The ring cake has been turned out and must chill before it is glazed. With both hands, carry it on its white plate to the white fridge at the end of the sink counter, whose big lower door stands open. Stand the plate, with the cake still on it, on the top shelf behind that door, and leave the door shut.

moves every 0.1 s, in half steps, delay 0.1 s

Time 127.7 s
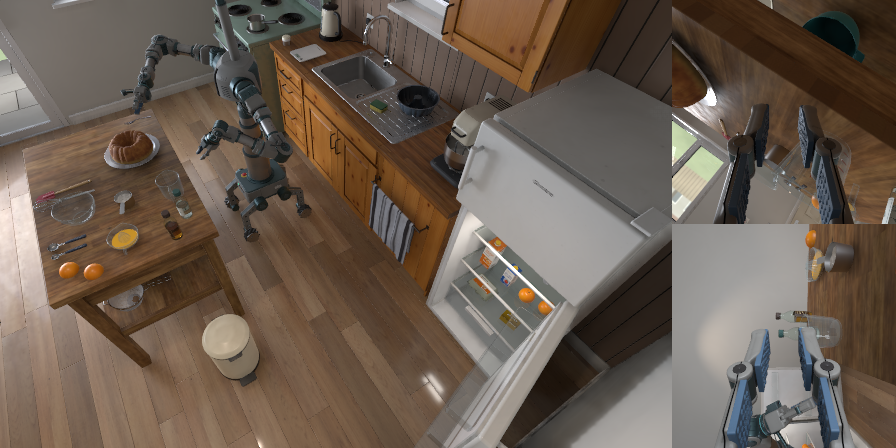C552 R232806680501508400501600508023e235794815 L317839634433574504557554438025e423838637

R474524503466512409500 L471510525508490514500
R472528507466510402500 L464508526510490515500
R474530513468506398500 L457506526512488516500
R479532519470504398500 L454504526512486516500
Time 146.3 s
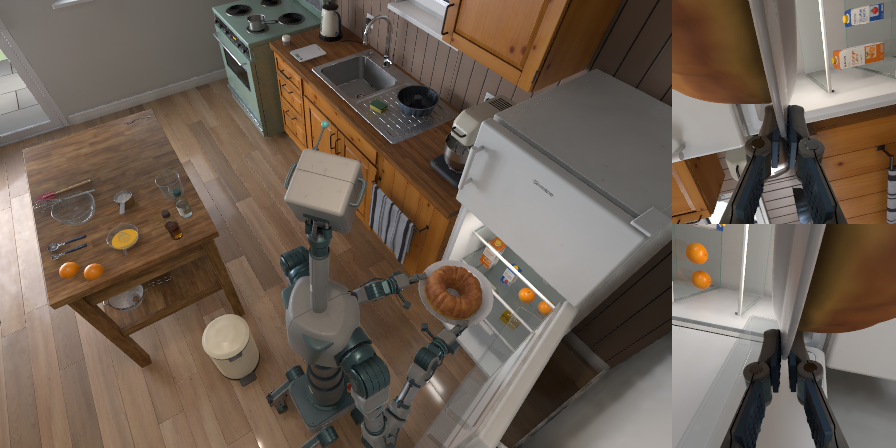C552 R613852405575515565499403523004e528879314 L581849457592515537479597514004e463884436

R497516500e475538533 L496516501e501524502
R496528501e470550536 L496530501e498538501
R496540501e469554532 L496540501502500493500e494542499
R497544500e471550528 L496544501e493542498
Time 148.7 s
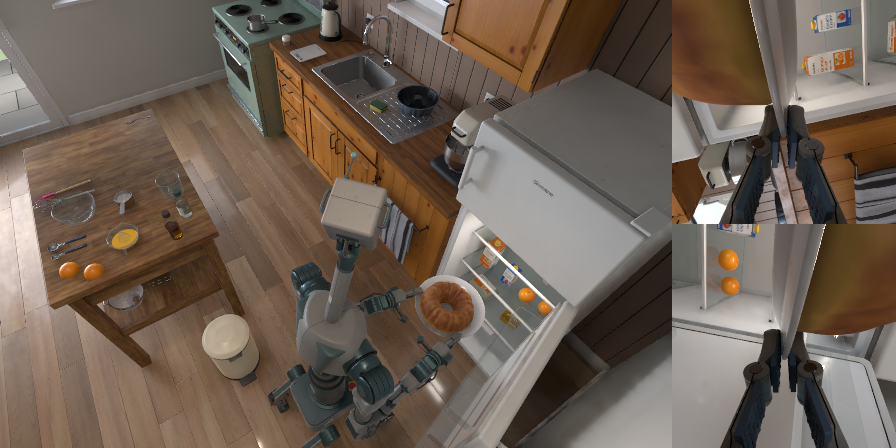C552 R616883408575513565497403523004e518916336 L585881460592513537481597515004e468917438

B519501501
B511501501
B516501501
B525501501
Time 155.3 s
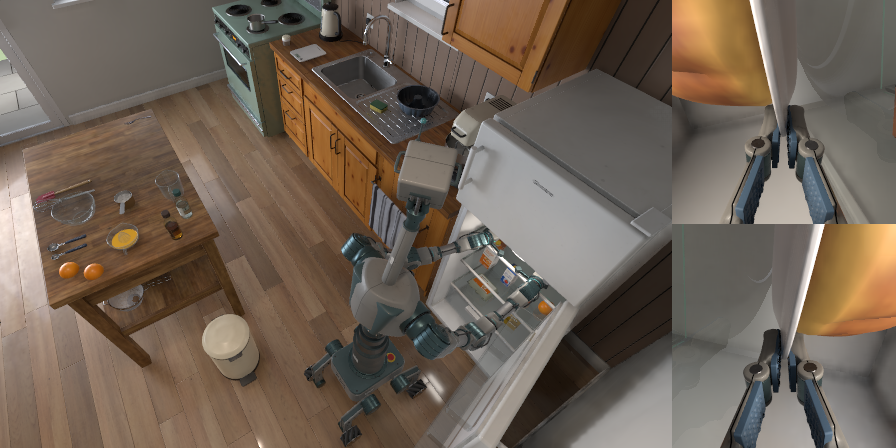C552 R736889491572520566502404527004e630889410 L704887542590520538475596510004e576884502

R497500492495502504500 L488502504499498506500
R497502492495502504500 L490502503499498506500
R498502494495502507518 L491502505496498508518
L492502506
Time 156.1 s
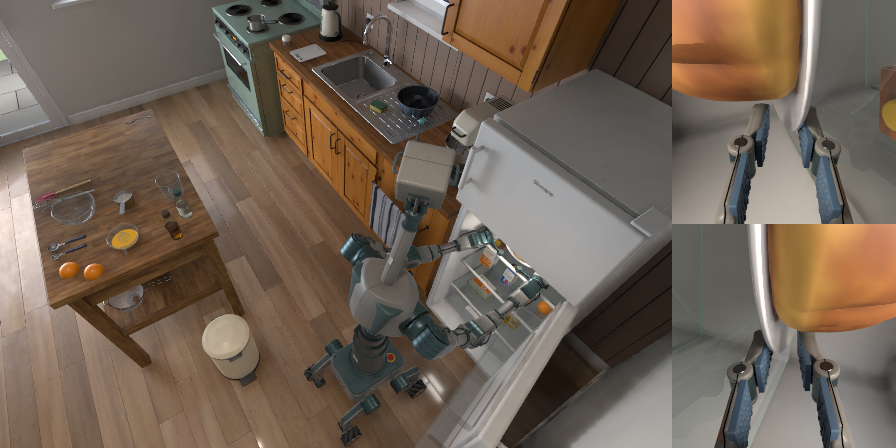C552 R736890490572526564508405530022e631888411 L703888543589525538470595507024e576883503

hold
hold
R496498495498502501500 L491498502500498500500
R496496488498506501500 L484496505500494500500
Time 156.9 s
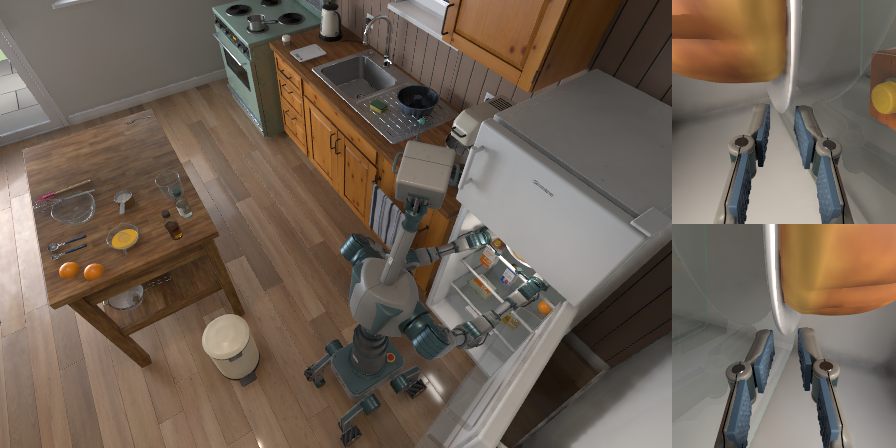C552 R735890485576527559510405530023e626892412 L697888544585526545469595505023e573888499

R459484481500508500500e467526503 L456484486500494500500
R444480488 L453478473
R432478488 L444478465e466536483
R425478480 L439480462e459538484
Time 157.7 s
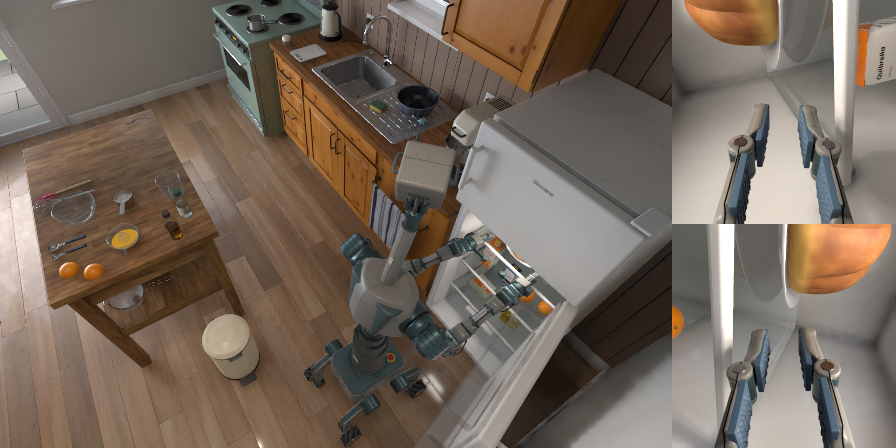C552 R708885474579527555512405530024e603909406 L672883530584526548469595503024e554906490

R411486458 L413488452e441532468
R410488457 L413490452500498500500e440528466
R410488457 L415488450e440526466
R416488459 L419488452e443522466
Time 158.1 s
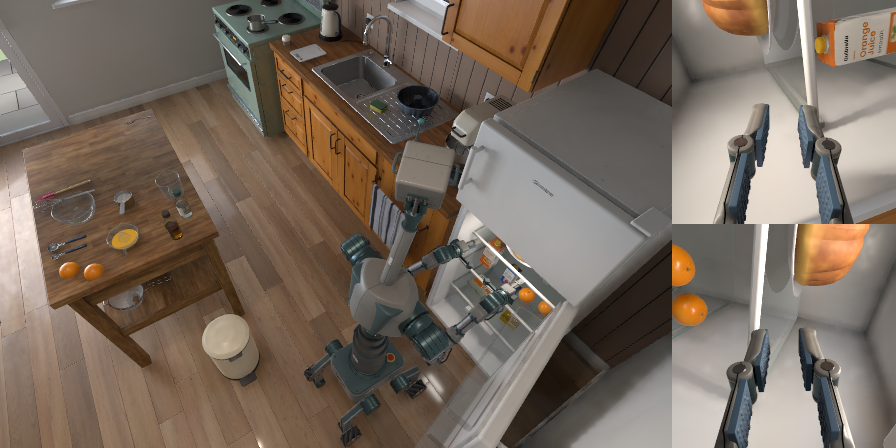C552 R688883464579527555512405530024e587914399 L652882520583526549469595503024e540912482

R433490467 L435492463
R451492477 L455492475
R475496491 L477494487
R492496499
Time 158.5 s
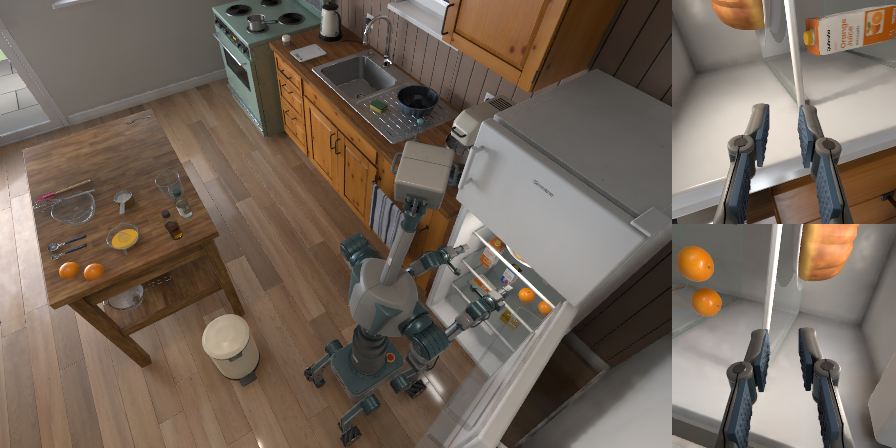C552 R676882457579527555512405530024e578916395 L640880513583526549469595503024e532915477

hold
hold
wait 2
L499498498
L500496497
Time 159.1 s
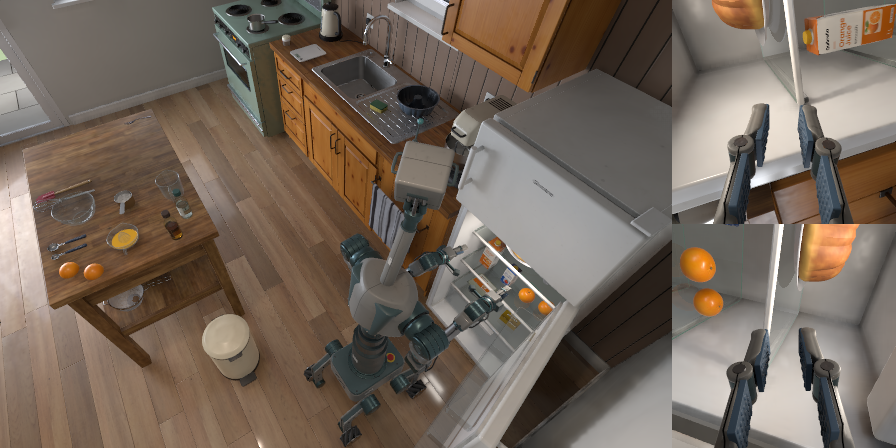C552 R675882457579527555512405530024e578916395 L640880512583526549468595503024e532915477

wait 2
L497498500
hold
B498501502
B492505506
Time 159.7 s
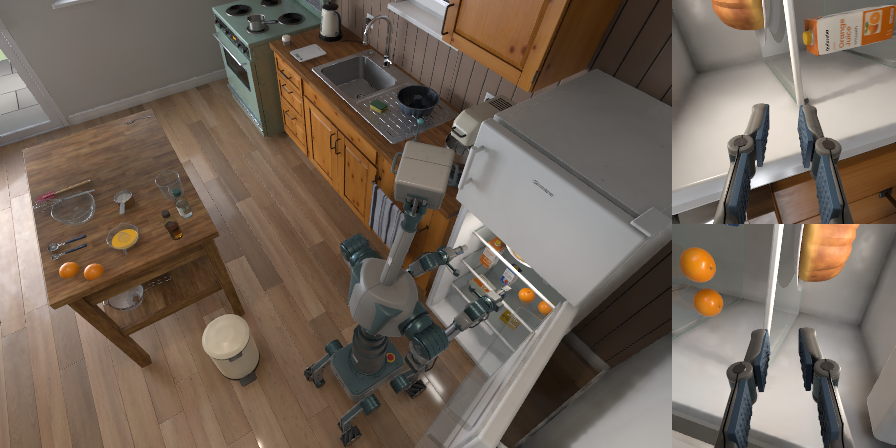C552 R675882457579527555512405530024e578916395 L640880512583526549468595503024e532915477

B482510512
B472515519
B464519526
B457523531
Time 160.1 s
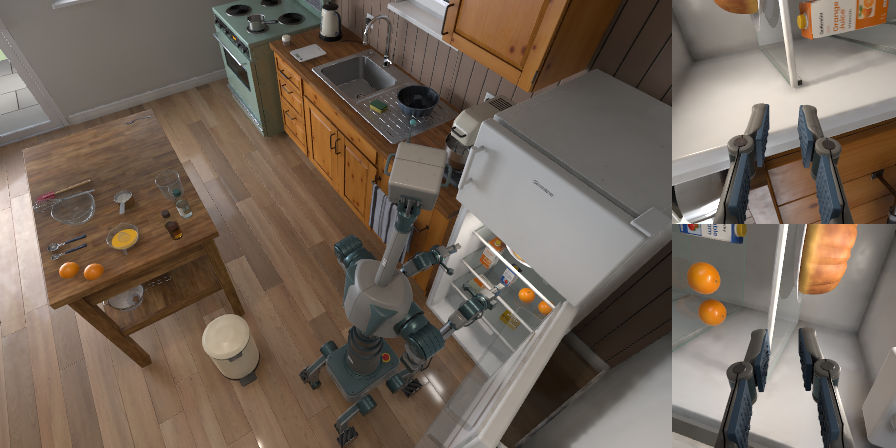C552 R664882462576527559510405530024e567916397 L626880516581526553468595502024e516915476

B450526535
B445528538
B443529540
B441530542
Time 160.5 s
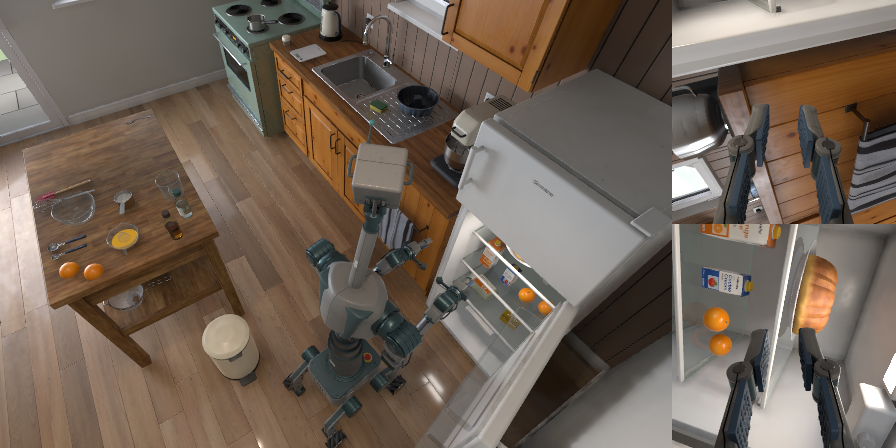C552 R633881475569527567507405531024e543916399 L590880524575526561468595498024e484915471

B441530542
B443529540
B446528538
B451525535
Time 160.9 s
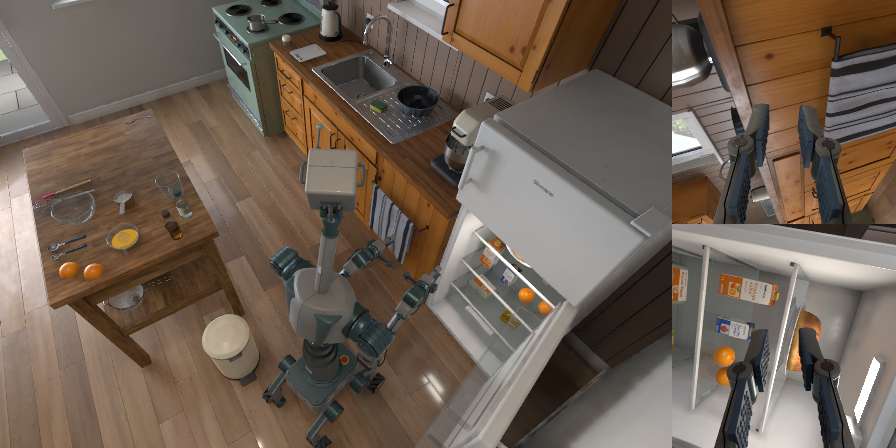C552 R597881484561527575503405532024e519916397 L548880527567526570469595494024e451915462

B458522530
B465518525
B474514518
B483509512
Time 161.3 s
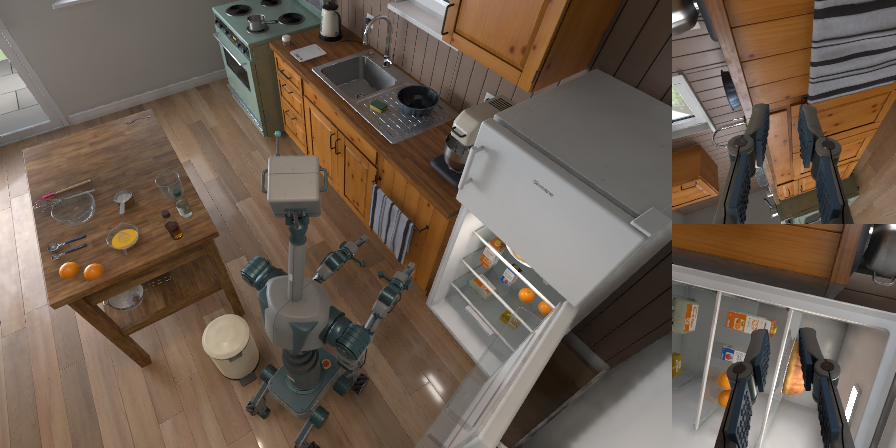C552 R572881487554527580500405532024e503916395 L519880526561526575470595492024e430915454

hold
hold
R504500499
hold
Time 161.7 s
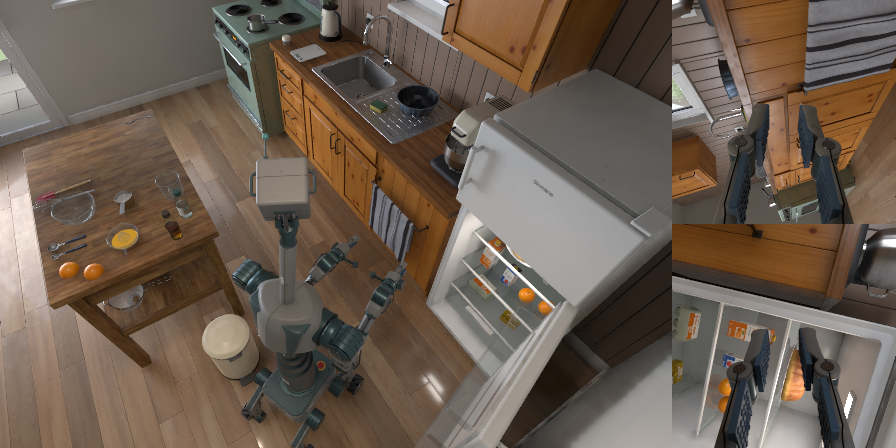C552 R569882488553527580500405532024e502916394 L515881526559526576469595491024e428915453

hold
hold
hold
hold
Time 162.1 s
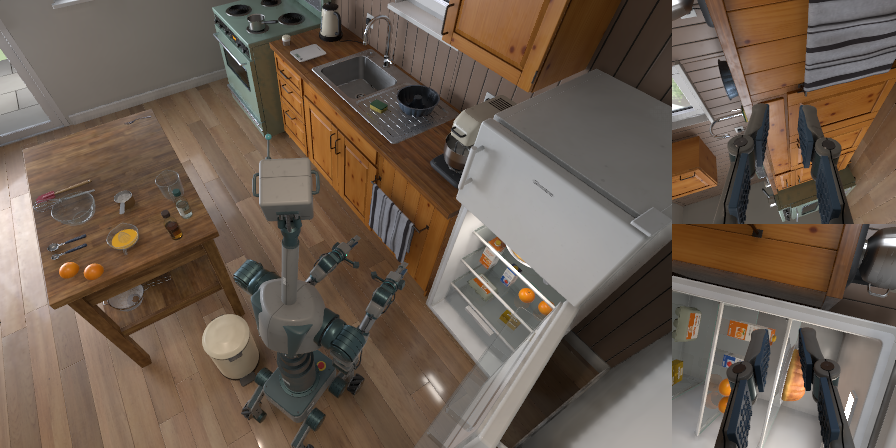C552 R569882488553527581500405532024e501916394 L515880526559526576469595491024e428915453

hold
R499494498 L499494498
R499488498e493490508 L499488498e501492502
R499476498e484478512 L499476498e500480503
R497466500e483468511 L497468500e500470503
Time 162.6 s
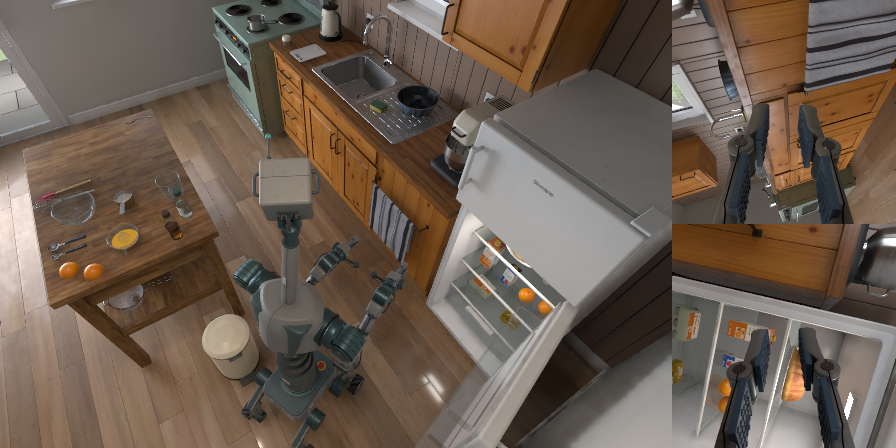C552 R569880488553527581500405532024e500914396 L515879526559526576470595491024e428913453

R496462498e485460510 L496462498502500499500e497464502
R499456498e486456511 L499454498e500458503
R499446498502500499500e487452516 L499446498e504454505
R499446498e490452516 L499446498e507454505
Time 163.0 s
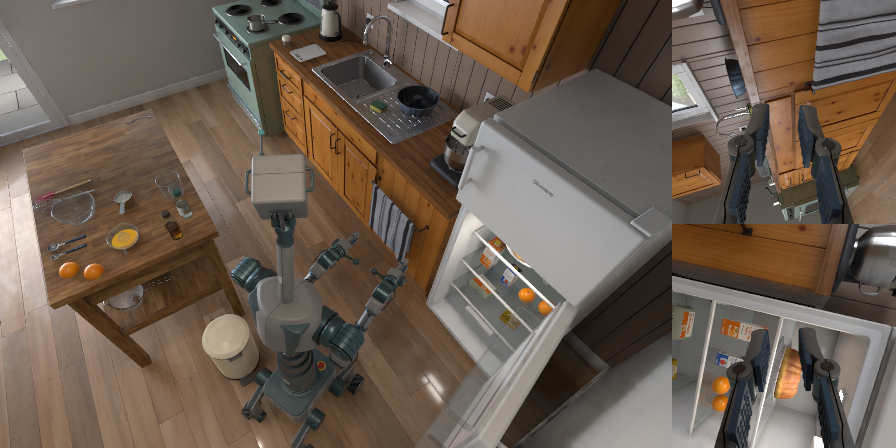C552 R568871488553526581499405531024e497904398 L515870526560525576470595492024e428904453

R499454498e493456511 L499454498e502456503
R500458500e493456508 L499458498e500458503
R499458498e495456507 L497458500e498458501
R499456498e495456507 L497456500e500458503
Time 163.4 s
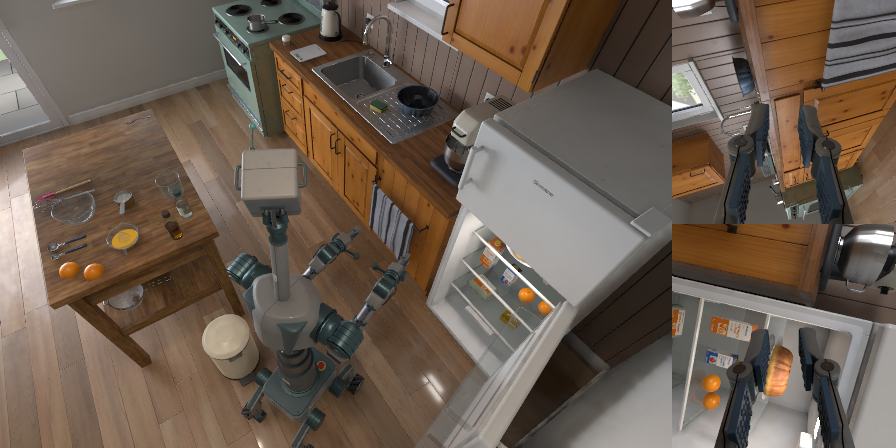C552 R569861488553526581499405531024e495895400 L515860526560525576470595492024e428895453

R499458498e494456505 L499458498e500458503
R499462498e494456502 L499462498e498458501
R499458498e494456505 L499460498e498458501
R499458498e495456507 L499458498e500458503
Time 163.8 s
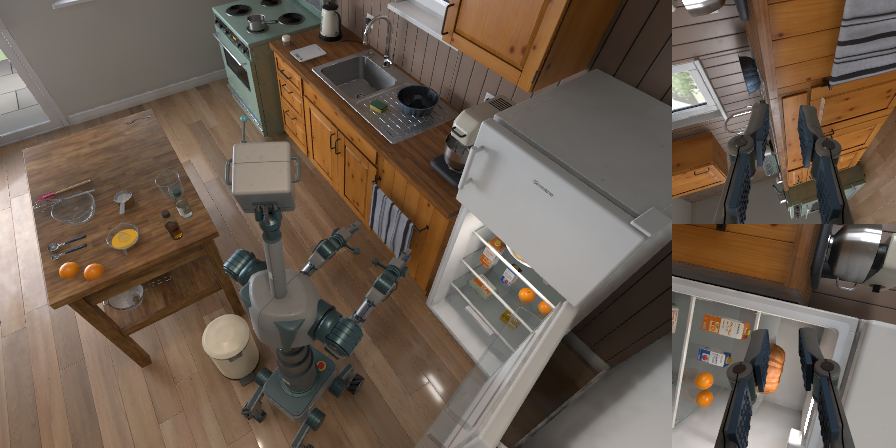C552 R569853488553526581499405531024e493885401 L515851526559525576470595492024e428886453

R499460498e495456504 L499460498e500458503
R499458498e497456505 L499458498e501458502
R499456498e497456505 L499456498e501458502
R497460500498500501500e495456504 L499460498e498458501
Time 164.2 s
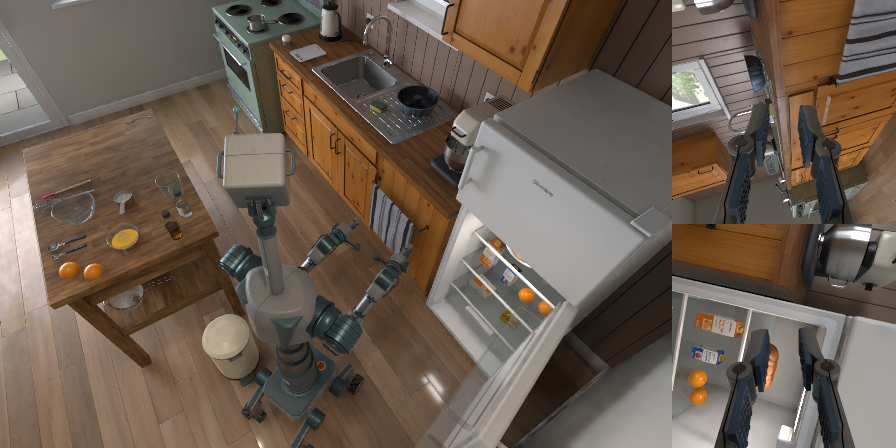C552 R569844488553526581499405531024e492876401 L515843526559525576470595492024e428876453

R497460500e495456504 L499460498e498456501
R499456498e495456504 L499458498e501456502
R499456498e495456504 L499458498498500501500e501458502
R499458498e492456503 L499458498e500458503
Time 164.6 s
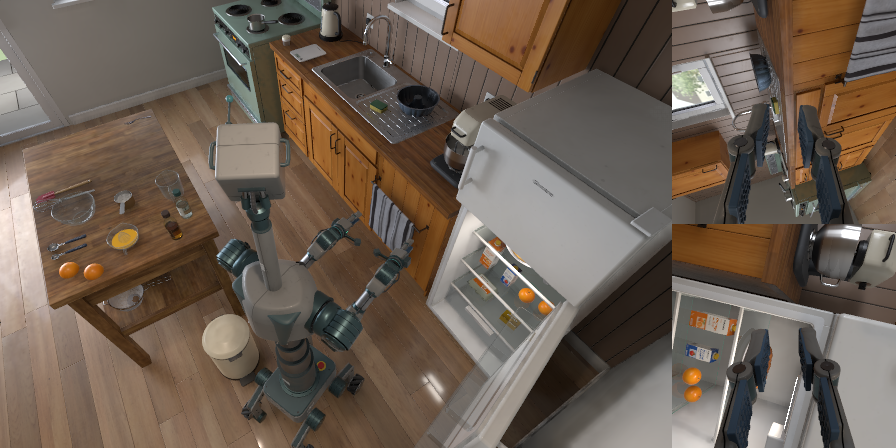C552 R569835488553527581499405532024e491866402 L515834526559525576470595492024e427867453

R499458498e494456505 L497456500e500456503
R498458497e494456505 L497458500e498458501
R498456497e494456505 L499456498e500458500
R499456498e495454507 L499456498e500458500
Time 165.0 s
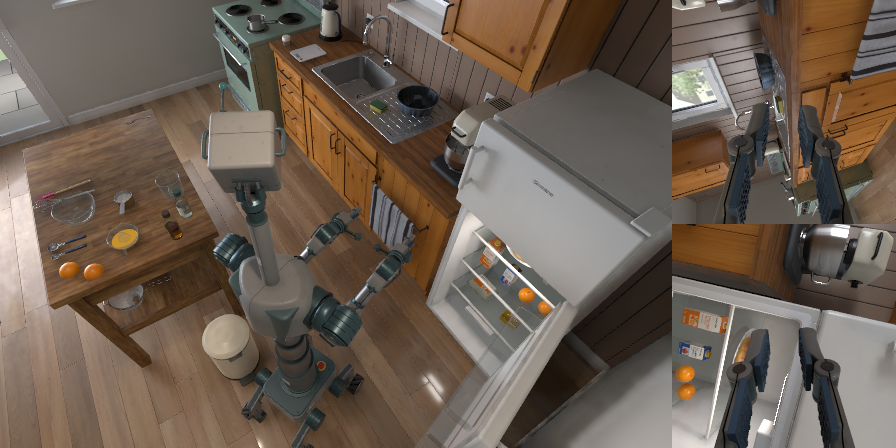C552 R569826488553527581499405532024e489856403 L515825526559526576469595491024e427858453

R499458498e495456507 L498456497e498458501
R497460500e494456505 L499460498e497460500
R497470500e490458500 L499470498e493460498
R499478498e491468502 L499478498e494472499
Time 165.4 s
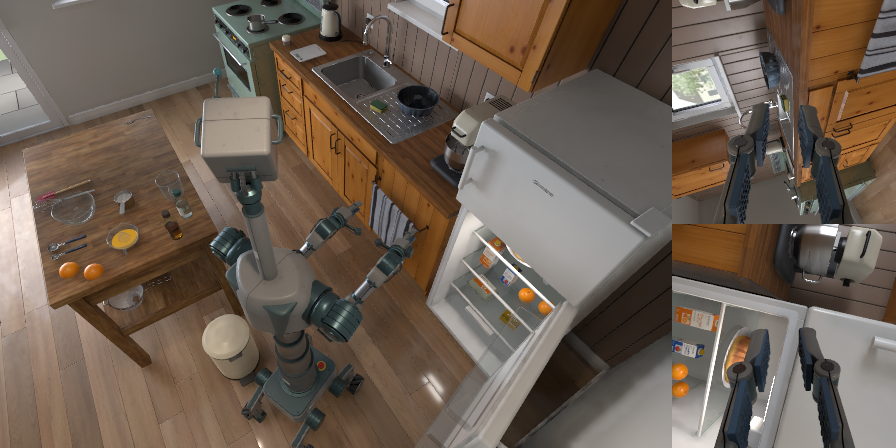C552 R568818488553527581499405532024e487847403 L515817526559526576469595491024e426849453

Re494484505 L499486498e498486501
L499494498
hold
hold
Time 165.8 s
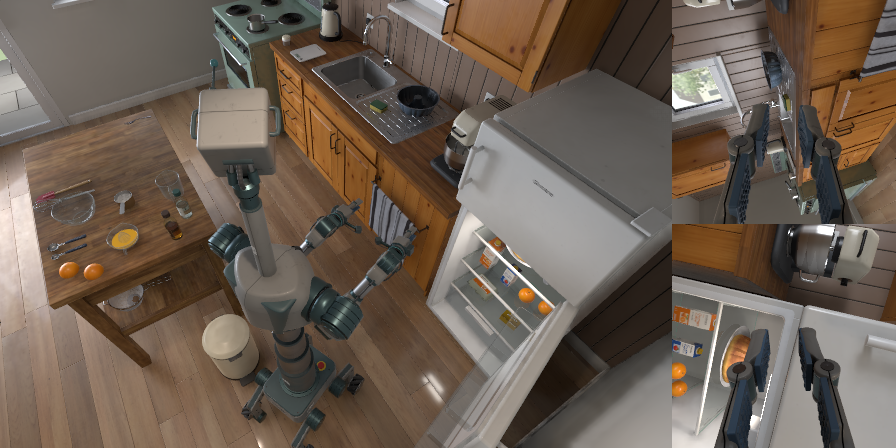C552 R569817488553527581500405532024e486845403 L515816526559526576469595491024e426847453

hold
R499494496500500500497
R505494483498502501500e520506489
R514492466497502502496e542516469
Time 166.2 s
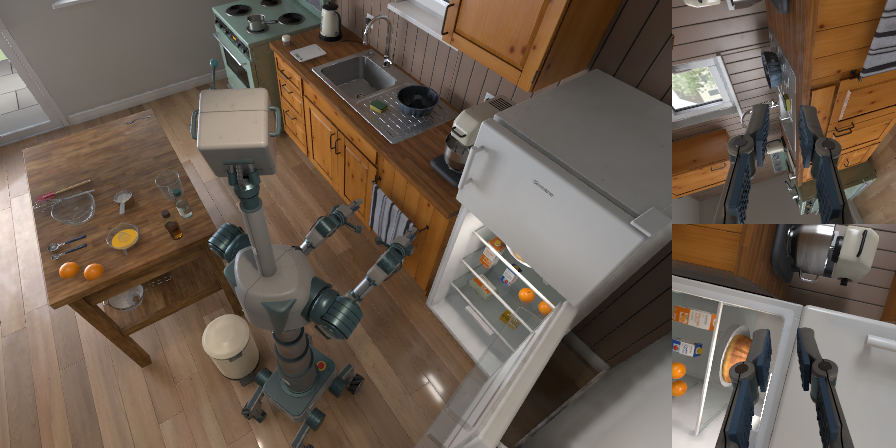C552 R569816486553527580500405532021e488845402 L515815526559526576470595491024e426847453

R526492439497502505500e566522448
R537490417495504509497e566518448
R542488405492506509500e556510458
R546488400492506509496
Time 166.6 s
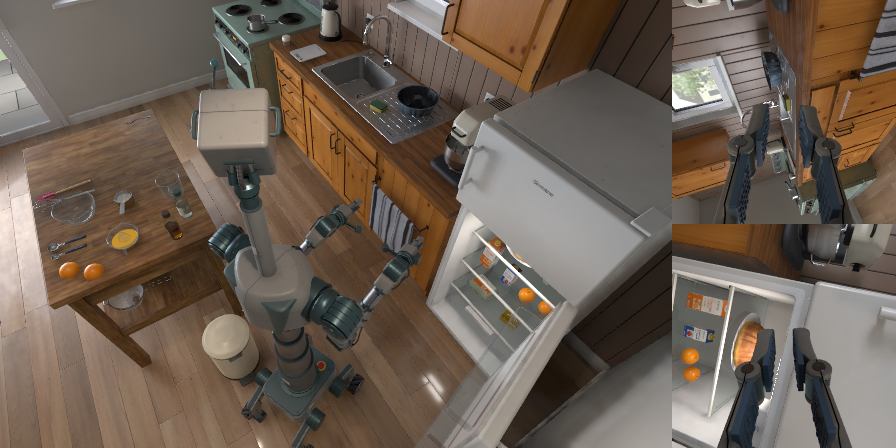C552 R577815470554534577506407536014e500849392 L515815526559526576470595491024e426847453

R544488398493506511500 L497498500
R544488398493506511500
R544488398492506509500
R544488398490506510497
